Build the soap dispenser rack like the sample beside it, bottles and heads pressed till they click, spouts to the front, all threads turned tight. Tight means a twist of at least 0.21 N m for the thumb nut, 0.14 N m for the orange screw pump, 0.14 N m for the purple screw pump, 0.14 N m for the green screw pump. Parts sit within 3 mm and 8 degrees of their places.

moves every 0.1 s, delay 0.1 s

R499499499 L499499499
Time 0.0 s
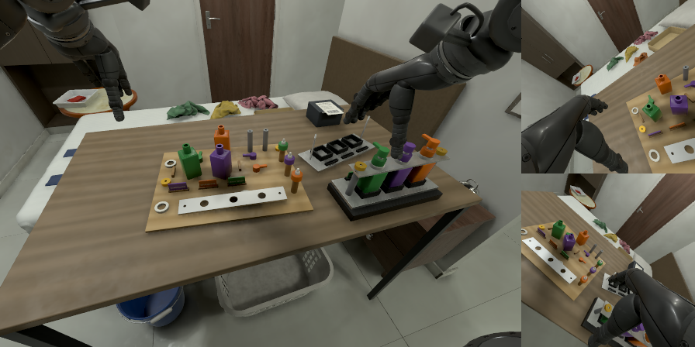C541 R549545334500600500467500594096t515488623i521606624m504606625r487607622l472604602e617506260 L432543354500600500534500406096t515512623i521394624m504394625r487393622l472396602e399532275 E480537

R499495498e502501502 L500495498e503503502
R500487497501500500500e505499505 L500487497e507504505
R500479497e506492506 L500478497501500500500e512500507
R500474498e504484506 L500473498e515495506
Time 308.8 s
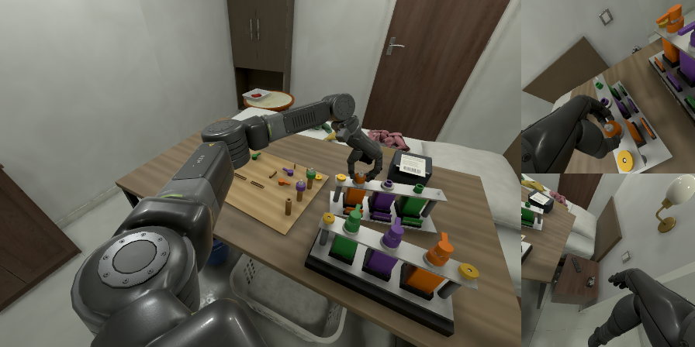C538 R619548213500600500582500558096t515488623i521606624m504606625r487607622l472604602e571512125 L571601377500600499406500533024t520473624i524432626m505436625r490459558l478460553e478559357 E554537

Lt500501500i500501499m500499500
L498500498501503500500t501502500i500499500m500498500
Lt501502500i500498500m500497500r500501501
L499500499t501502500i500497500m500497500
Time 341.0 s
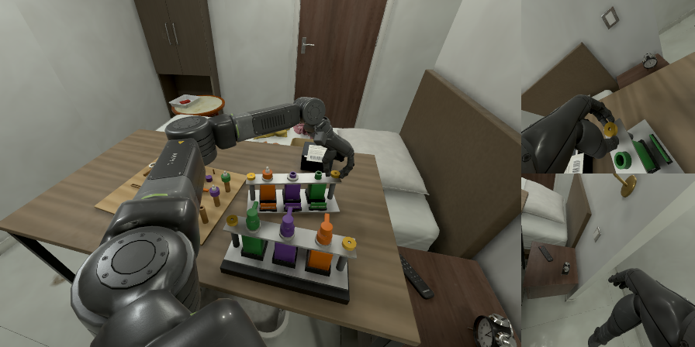C538 R619548212500600500582500558096t515488623i521606624m504606625r487607622l472604602e572511125 L554603383499600500400499496025t516473625i524433626m506433626r490459558l478459553e458556357 E554537

L501499499500456500500
L501499500500454500500i500499500r500500502l500500502
L501499500501451500500m500500499r500501503l501502503
L501499500501447500500r500502503l501502503
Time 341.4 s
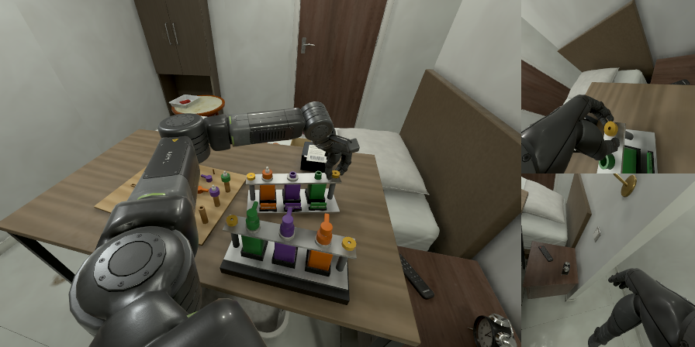C538 R619548212500600500582500558096t515488623i521606624m504606625r487607622l472604602e571511125 L554603383499600499422499438031t516476625i523430626m506430626r490459559l478459553e457555357 E554537

L501499500500445500500r500501503l501502503
L501499500500444500500l500500502
L501500500500443500500t499496500i500505500m500504500r500499504l500500503
L500500500500443501500t499495500i500506500m500505500e553502494
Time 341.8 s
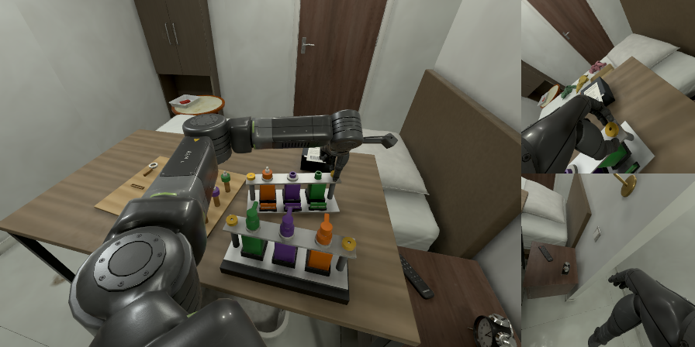C538 R619548212500600500582500558096t515488623i521606624m504606625r487607622l472604602e571511125 L554602383501600500486500401031t516476625i523430626m506430625r490461563l479462557e471556358 E554537

L500500499500457501500t500495500i500507500m500505500l500500502
L500499499500497501500t500499500i500507500m500505500
L499500500499534501500t500498499i500503499m500501499
L497500500499552501500t501494498i500504498m500503498r500499498l500499499e453495506
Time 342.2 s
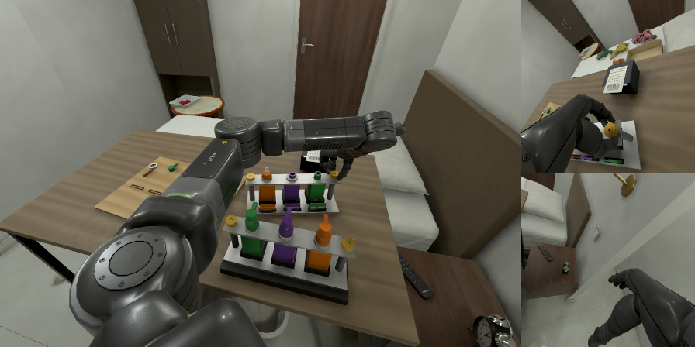C538 R619548213499600500582501558096t515488623i521606624m504606625r487607622l472604602e571511125 L554603383500600500535500406022t515472625i524436626m506434626r490460566l479461559e483557356 E554537

L497500499500556500500t500491498r500500497l501500497
L498499499500557500500r500500497l501500497
L499499499500556500500i499504499r500500497l501500497
L499499500499552499500t498494499i499505499m500503500r500500497
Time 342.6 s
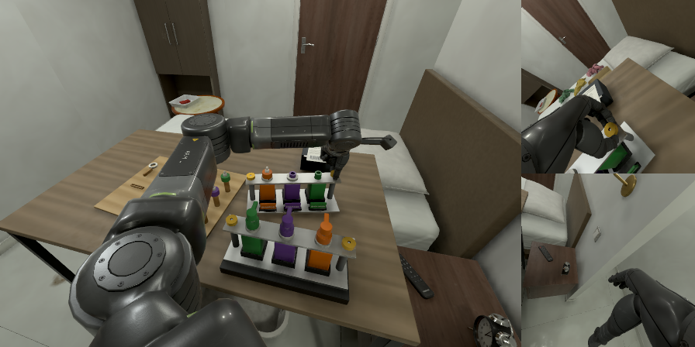C538 R619548212500600500582500558096t515488623i521606624m504606625r487607622l472604602e571511125 L554603383499600500461500408021t517471624i524436626m506435625r490460563l479461557e465556358 E554537

L499499500499548499500r500500497l500500498e476497497
L499499501500546499500
L500499501500545499500m500504498r500499498l500499498
L500499501499544499500
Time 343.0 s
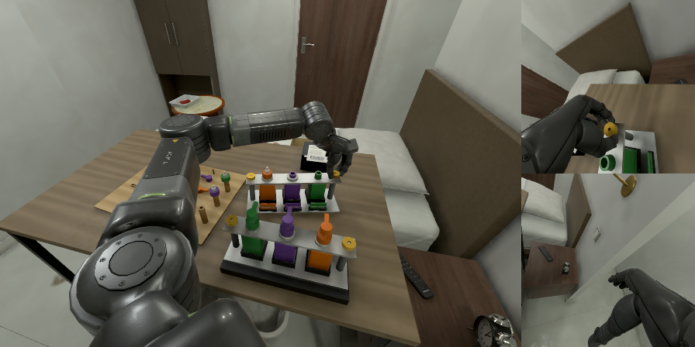C538 R619548212500600500582500558096t515488623i521606624m504606625r487607622l472604602e571511125 L554603383499600500411499454021t516471624i524436626m506435626r490460560l479461555e456555357 E554537

L500499500499544500500
L500499500500545500500t499495498m500503499r500499499l500499499
L500499500500549500500t499498500i500502500m500502500
L500499500499552499500t500501500i500499500m500500501r500501500l500500501
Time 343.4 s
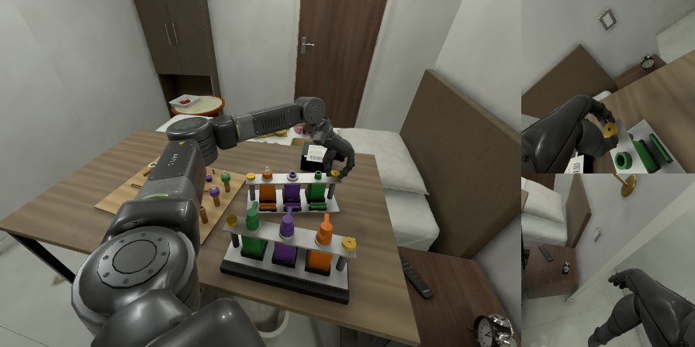C538 R619548212500600500582500558096t515488623i521606624m504606625r487607622l472604602e571511125 L554603383499600501401499515021t515471624i524436626m506435625r490459559l479460553e461558357 E554537

L500499500499540499500i500499500m500499500r500501501l500501501
L500499499500519499500t500502500i500498500m500498500
Lt500502500i500497500m500497500
Lt500503500i500496500m500496500
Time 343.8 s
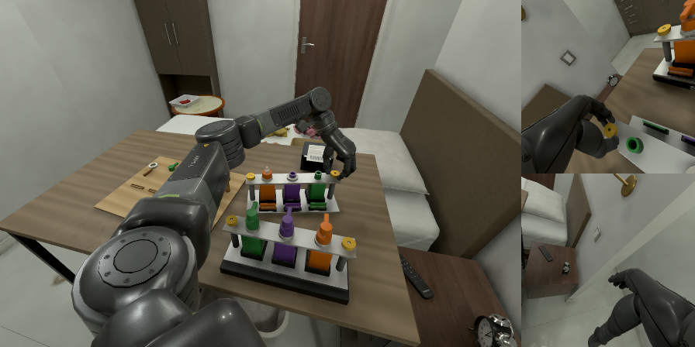C538 R619548212500600500582500558096t515488623i521606624m504606625r487607622l472604602e571511125 L554603383500600500422500563024t516473625i524435626m506434626r491460559l478460554e475560357 E554537

Lm500498500
L500499500500498500500t499501500i500497500r500500502l500500502
L500500501500480501500i500499500r500500504l501501503e479496501
L500500501500459501500l501502503
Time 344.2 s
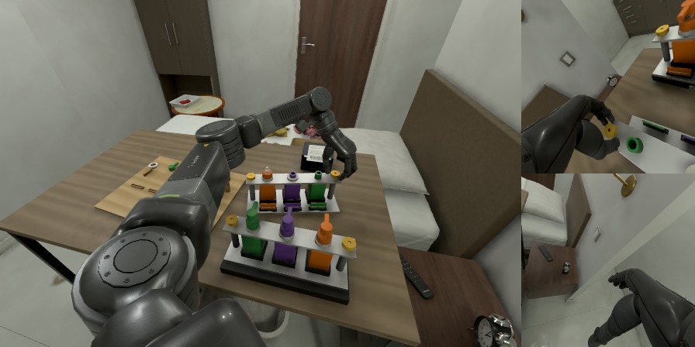C538 R619548212500600500582500558096t515488623i521606624m504606625r487607622l472604602e571511125 L554602383500600500422500562031t516476625i524431626m506430626r491460560l478460554e475560357 E554537

L498499500500451500500r499500504l501501503
L499499498500453499500l500500502
L500499499501454499500
L501499499501456499500r500500501l500500501
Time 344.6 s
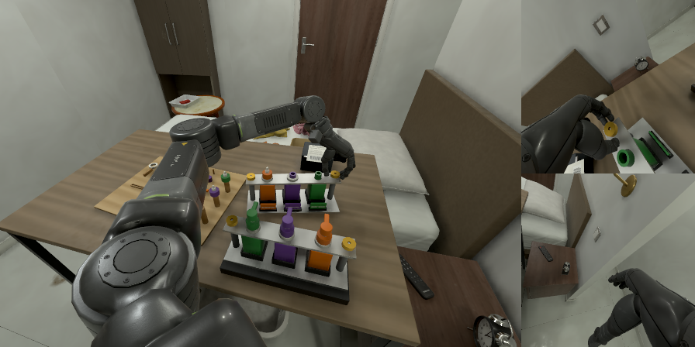C538 R619548212500600500582500558096t515488623i521606624m504606625r487607622l472604602e572511125 L554603383499600500400499507031t515476625i524430626m506430626r490460565l479461558e460558357 E554537

L501499499500457499500
L501499500500455500500r500500501
L500499500500452500500
L501499500500449500500
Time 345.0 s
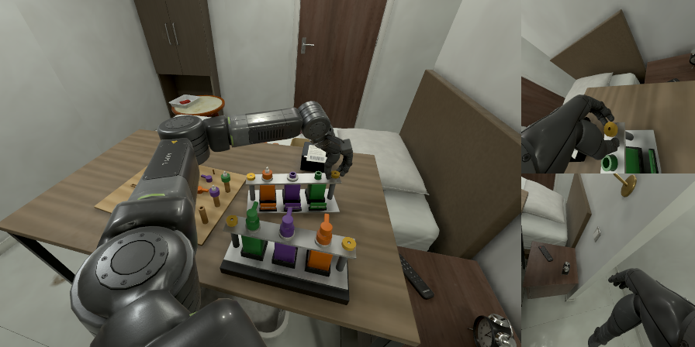C538 R619548213500600500582500558096t515488623i521606624m504606625r487607622l472604602e571511125 L554603383499600500415500448031t515476625i524430626m506430626r490460566l479462559e456556357 E554537

L501499500500446500500e532499503
L501499500500444500500
L500499501500443500500
L500500500500443501500t500494500i499507500m500506500e552501497
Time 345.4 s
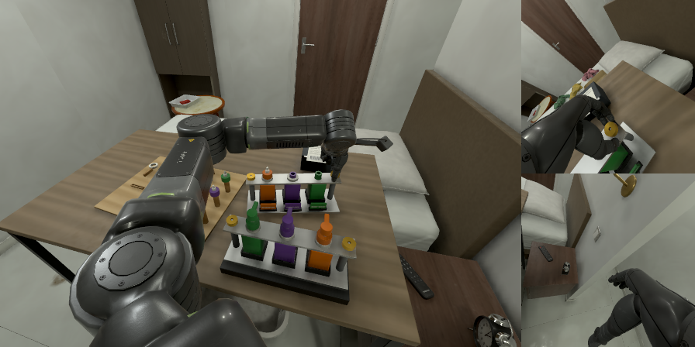C538 R619548213500600500582500558096t515488623i521606624m504606625r487607622l472604602e571511125 L554603383501600500472500404031t515476625i524430626m506430626r490460566l479462559e467556358 E554537

L500500500500443501500
L500499499500467501500t500494499i500508499m500506499
L499499500500510501500t500499499i500508499m500506499
L498499500499542501500t500496499i500504499m500504499l500499500
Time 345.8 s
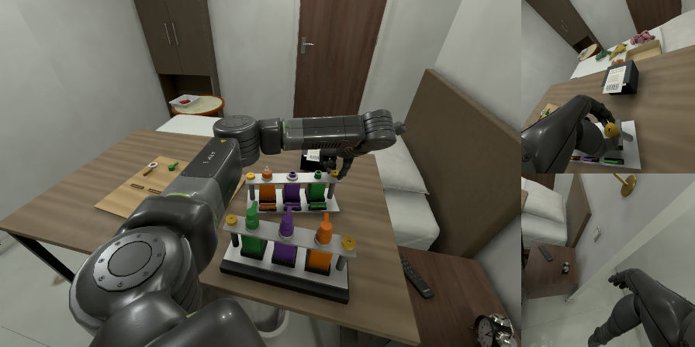C538 R619548212500600500582500558096t515488623i521606624m504606625r487607622l472604602e571511125 L554602383501600501540500408022t515472625i524436626m506435626r490460566l479462559e484557356 E554537

L497499499499554501500t501491498i499504498m500504498r500500497l500499498e452495505
L498499498500557500500t500489498i499503499l501500497
L499499499500557500500t499491498i499504499r500500497l501499497
L499499499500554500500r500500497l501499498
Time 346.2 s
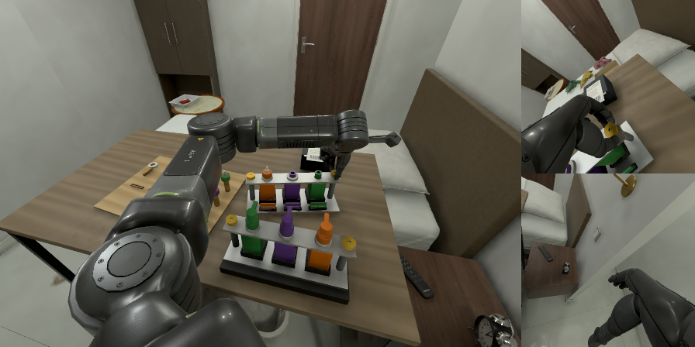C538 R619547212500600500582500558096t515488623i521606624m504606625r487607622l472604602e571511125 L554602383500600500474500403020t517472625i524437626m506436625r490460564l479461557e468555358 E554537

L499499500499551500500t498493498i499506498r500500497l500500498
L499499500499548499500m500505498r500500497l500500498
L499499500499546499500e488497498
L499499500500544499500r500499498l500499498
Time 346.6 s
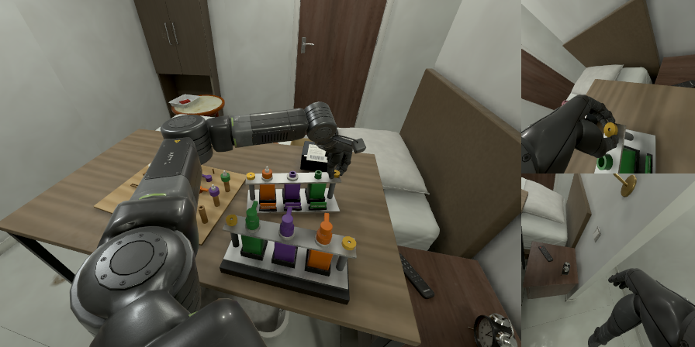C538 R619547212500600500582500558096t515488623i521606624m504606625r487607622l472604602e571511125 L554602383499600500416499445020t516471624i524437626m506435625r490460560l479460555e456556357 E554537

L499499500500543500500
L499499500500544500500
L499499501499546500500r500499499l500499499
L500499501499550500500
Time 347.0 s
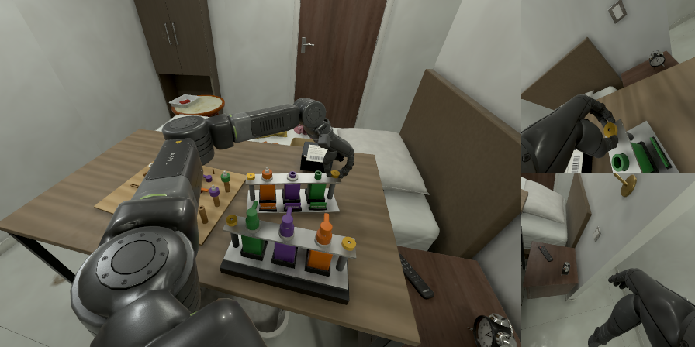C538 R619548212500600500582500558096t515488623i521606624m504606625r487607622l472604602e571511125 L554603383499600501400499503020t515471624i524437626m506435625r490459559l478459553e459557357 E554537

L500499500499547499500t499495499i499504499m500504499
L500499500499513499500t500498500i500501500m500501500l500501500
L500499500499473500500t500501500i500499500m500499500r500501501e475495500
L498498500500453500500i500498500m500498500
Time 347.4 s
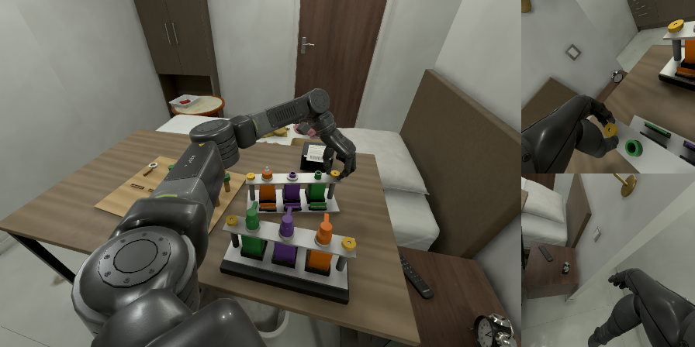C538 R619548212500600500582500558096t515488623i521606624m504606625r487607622l472604602e571511125 L554603383500600500415500552021t515472625i524437626m506436625r490458558l478459552e470559358 E554537

L498498499500452499500t500502500i500498500m500498500
L500499500500454499500t500503500i500498500m500498500
L501499500500456500500t500503500i499497500m500497500
L501499499500456500500
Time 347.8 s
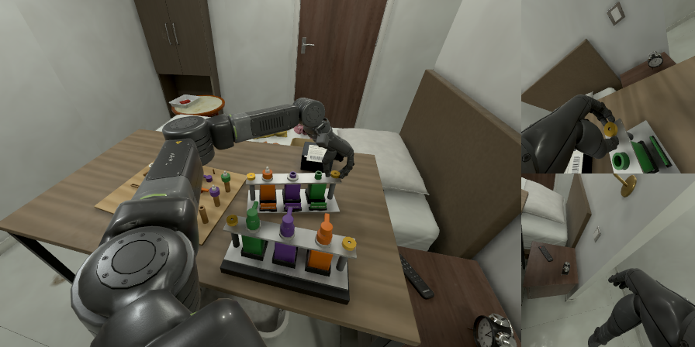C538 R619548212500600500582500558096t515488623i521606624m504606625r487607622l472604602e572511125 L554603383500600501401500490026t515474625i525433626m506432626r490459559l478460552e457556357 E554537

L501500500500454500500i500497500m500499500r500500502l501500502
L501499500500453499500r500500504
L501499500500450499500i500500499m500501499r500500504l501501505
L500499500500446500500r500500504
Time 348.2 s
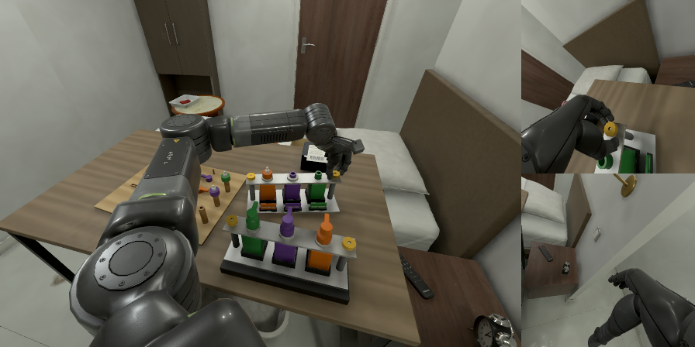C538 R619548212500600500582500558096t515488623i521606624m504606625r487607622l472604602e571511125 L554603383500600500426500433031t515475624i524430626m506430626r490459561l478460554e457555357 E554537

L501500500500444500500r500500502l500501504
L501500501500443501500t500499500r500500503l500500503
L501500500500443501500t500495500i500504500m500504500l500500502e553502496
L500499500500444501500
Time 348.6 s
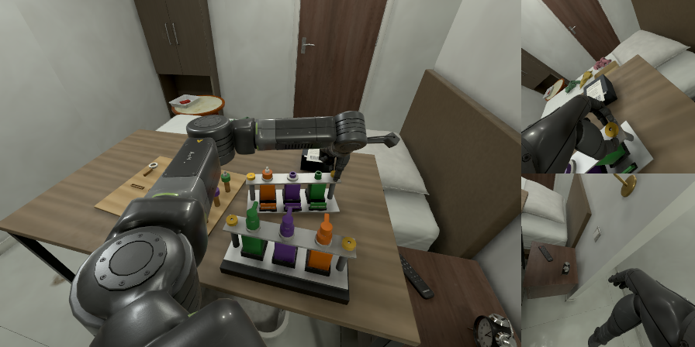C538 R619548212500600500582500558096t515488623i521606624m504606625r487607622l472604602e571511125 L554603383501600500494500400030t515475624i524431625m506431625r490460565l479461559e473557358 E554537

L499499499500471501500t500495500i500504500m500504500
L499501499499514501500t500501499i500504500m500505500
L498500500499545501500t500502500i500504500m499500500e461496506
L497500500500554500500t500495499i499500500m500501499r500500499
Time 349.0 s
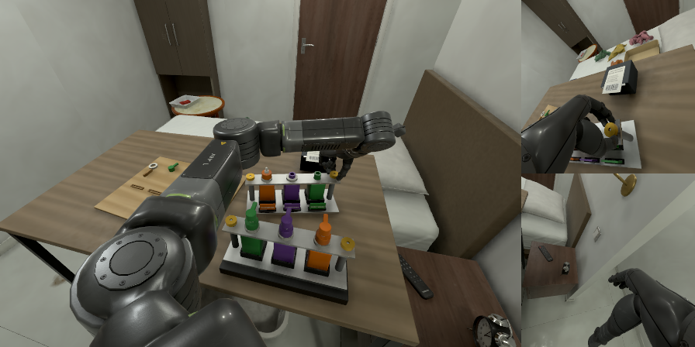C538 R619549213499600500582501558096t515488623i521606624m504606625r487607622l472604602e571511125 L554603383500600500529500404022t515472625i524435625m506434626r490459566l479461560e482558357 E554537

L498499499500556500500t500489498i499501499m500501499r500500497l500500497
L500499499500557500500t500491498i499502499m500503499l501500497e454498499
L501499500499554499500i499506498r500500497
L501499500499551499500t500495499r500500497l501499498
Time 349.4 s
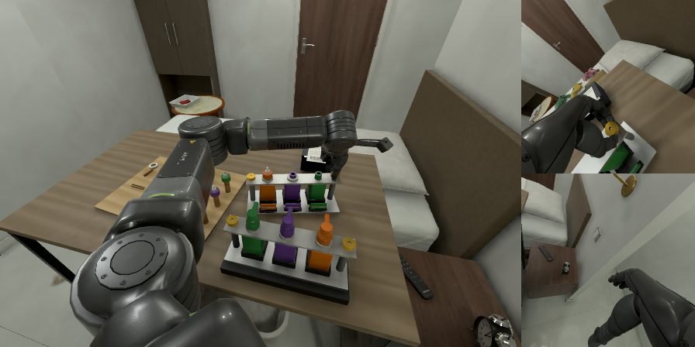C538 R619548213500600500582500558096t515488623i521606624m504606625r487607622l472604602e572512125 L554603383499600500454500411021t515470624i524433625m506435625r490459564l479461557e464557358 E554537

L501499499500547499500l500500498
L500499499500545499500i500505499r500500497l500500498
L500499499500544499500r500500497l500500498
L500499499500544500500
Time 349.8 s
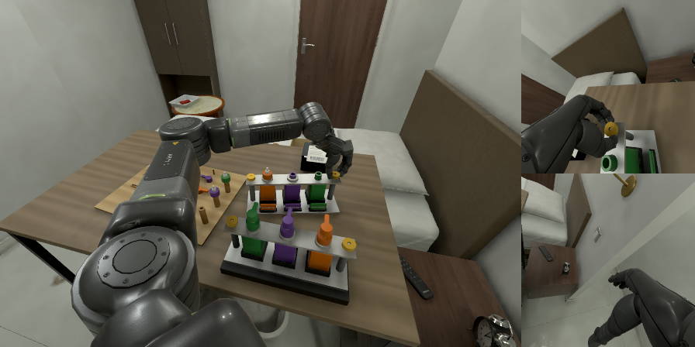C538 R619548213500600500582500558096t515488623i521606624m504606625r487607622l472604602e572512125 L554603383500600500408500460021t514470624i524434625m506436625r490460561l479461555e456557357 E554537

L500499499500544500500e519502503
L500499499500546500500t501496499i499504499m500502499r500499499l500499499
L500499499500550500500t500499500i500501500m500501500r500499500l500499500
L500499498500549500500t500501500i500499500m500499500r500500501l500500501
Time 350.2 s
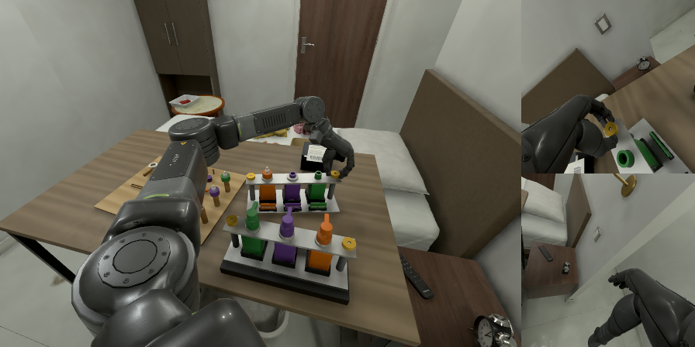C538 R619548212500600500582500558096t515488623i521606624m504606625r487607622l472604602e571511125 L554603383500600500402500521021t515470624i524434625m506436625r491459559l479460553e462558357 E554537

L500499498500533500500t500501500i500499500m500498500
L500498498500513500500t500502500i500498500m500498500
L499498499t500502500i500497500m500497500
Li500498500m500498500
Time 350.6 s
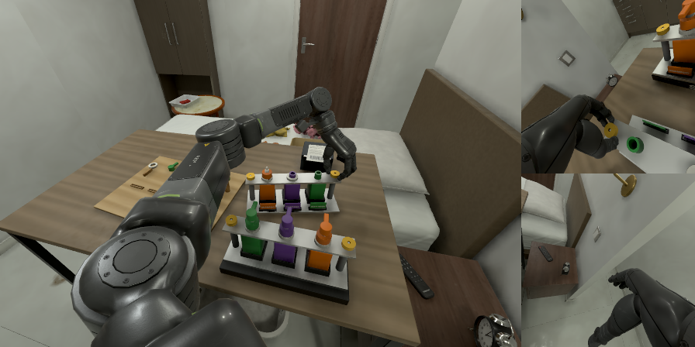C538 R619548212500600500582500558096t515488623i521606624m504606625r487607622l472604602e571511125 L554603383500600500423500563025t515473625i524433625m506434625r491459560l479460554e475559357 E554537

hold
L500500501500486500500t500501500m500499500r500500502l500500502
L500500501500464500500r500501503l500500503e462497501
L498500500500452500500t500501500r500502503
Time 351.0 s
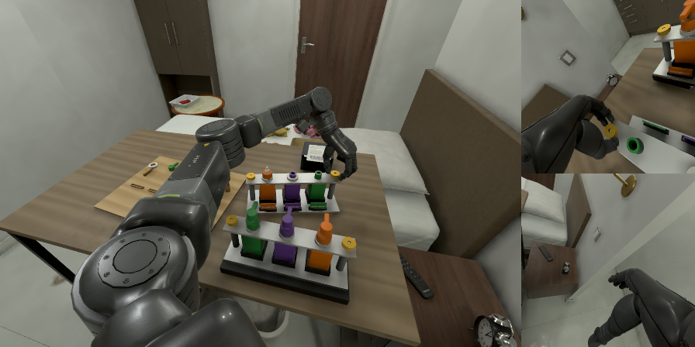C538 R619548212500600500582500558096t515488623i521606624m504606625r487607622l472604602e571511125 L554603383500600500419500558029t515475625i524431625m506432625r491459560l478460555e473559357 E554537

L498498499500451499500r500501503
L499499499501454499500l500500502
L501498499500456500500r499499503l501501502
L501499499500456500500
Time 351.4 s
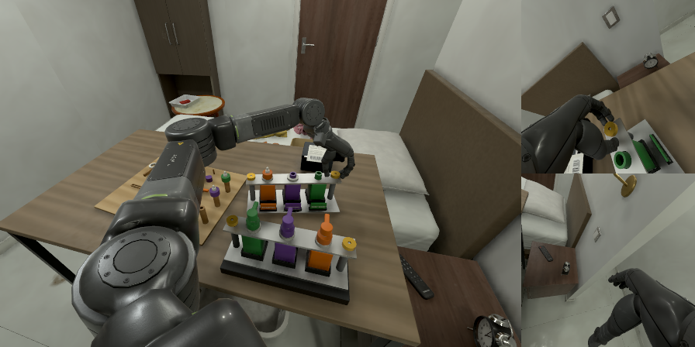C538 R619548213500600500582500558096t515488623i521606624m504606625r487607622l472604602e572511125 L554603383500600500400500496030t515475625i524431625m506431625r491461564l478460557e458557357 E554537

L501499500500456500500
L500499500500454500500l500500501
L501499500500451499500
L501499500500447500500
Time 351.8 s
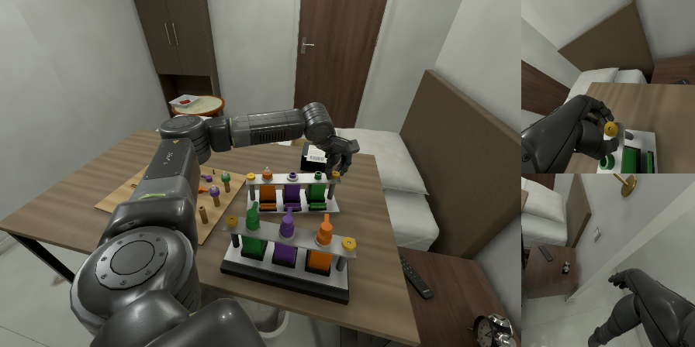C538 R619548213500600500582500558096t515488623i521606624m504606625r487607622l472604602e571511125 L554603383499600500422499438030t515475625i524431625m506431625r490460566l479461559e457556357 E554537

L501500500500444500500
L501499501501444500500e546499501
L500499501500443501500t500495500i500504500m500503500
L500499500500443501500t500494500i500505500m500504500
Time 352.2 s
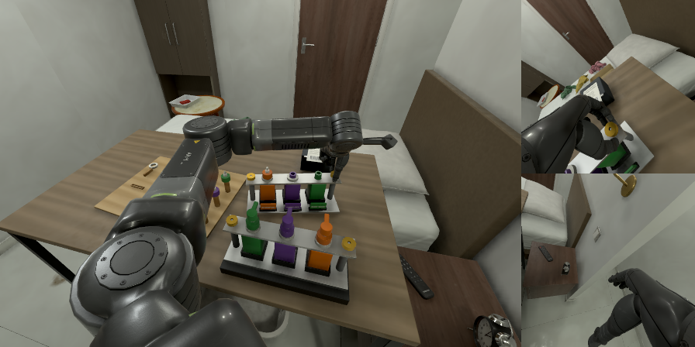C538 R619548212500600500582500558096t515488623i521606624m504606625r487607622l472604602e571511125 L554603383501600500485500401030t515475625i524431625m506431625r490460566l479461560e470557358 E554537

L500500499500457501500i500505500m500504500
L499500499500496501500t501500500i500505500m500504500
L498500500499533501500i499500500m500504501e470494505
L498500500499552500500t501495499i499502499m500501500
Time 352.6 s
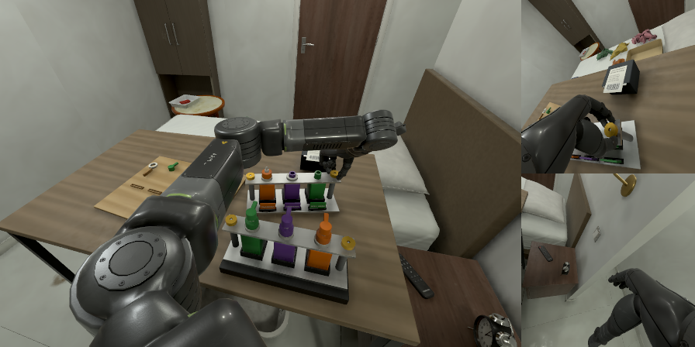C538 R619548212499600500582500558096t515488623i521606624m504606625r487607622l472604602e570511125 L554602383500600501535500406022t514472625i524435626m506435625r490460566l479461560e483558356 E554537

L499500499499556500500t500489498i499504499m500501499r500499498l500500498
L499499499500556500500r500500497l501500497
L499499500500555500500t498491498i500505499m500503498
L500499500500552499500m500504498r500500497l501500497e468496497
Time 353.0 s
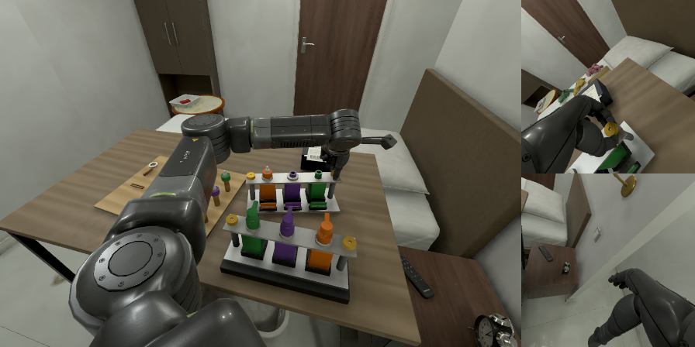C538 R619547212500600500582500558096t515488623i521606624m504606625r487607622l472604602e571511125 L554602383499600500461500408021t516470625i524435626m506435626r490460564l479461558e465556358 E554537

L500499501500549499500t498493498r500500497
L500499501500546499500l500500498
L500499501499544499500r500500497l500500498
L500499500499543500500
